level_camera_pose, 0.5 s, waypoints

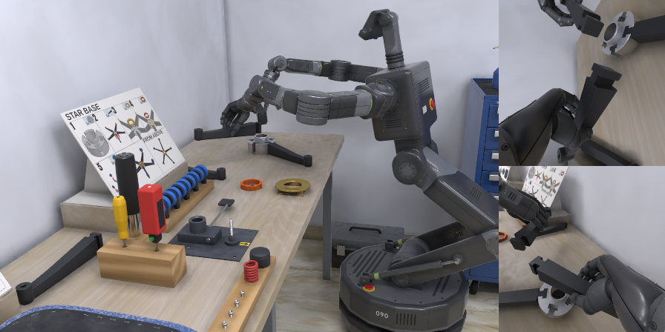R 27 422 1999, 8 92 -38, -98 0 -20, 27, tips 17 27 124, 21 70 125, 4 68 125, -12 66 121, -28 65 109. L -87 443 1732, -52 84 -16, 29 -1 -96, 27, tips 17 -26 124, 21 -70 125, 4 -67 125, -12 -64 121, -27 -64 109. Base. Camera 591, -1 32 95, 100 4 0
R507606750508592462402500480027t500500500i500500500m500500500r500500500l500500500 L478611683448584484529499404027t500500500i500500500m500500500r500500500l500500500 B500500500

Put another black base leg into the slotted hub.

R507605749508592462402500480012t501531487i500484496m500489496r500495499 L479610683448584484529500404013t501469487i500516496m500512496r500504498 B550465459
